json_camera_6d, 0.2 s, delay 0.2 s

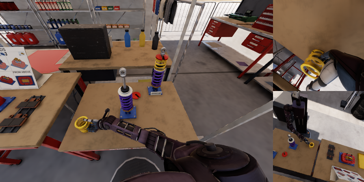R -328 212 607, -99 -14 3, -7 66 75, 78, tips 12 -6 104, 18 85 105, 3 85 105, -11 85 103, -23 85 88. Base. Head -17 48. Camera 1374, 0 -67 -74
{"arm": {"position": [-0.328, 0.212, 0.607], "rotation": [0.119, -0.738, 0.665, -0.070, 0.662, 0.747], "gripper": 0.078, "thumb": [0.012, -0.006, 0.104], "index": [0.018, 0.085, 0.105], "middle": [0.003, 0.085, 0.105], "ring": [-0.011, 0.085, 0.103], "little": [-0.023, 0.085, 0.088]}, "base": [0.000, 0.000, 0.000], "head": [-0.300, 0.831]}

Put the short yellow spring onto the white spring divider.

{"arm": {"position": [-0.327, 0.212, 0.608], "rotation": [0.120, -0.737, 0.665, -0.070, 0.662, 0.746], "gripper": 0.043, "thumb": [0.016, 0.026, 0.105], "index": [0.018, 0.068, 0.107], "middle": [0.003, 0.084, 0.105], "ring": [-0.011, 0.085, 0.103], "little": [-0.024, 0.085, 0.088]}, "base": [0.000, 0.000, 0.000], "head": [-0.299, 0.831]}
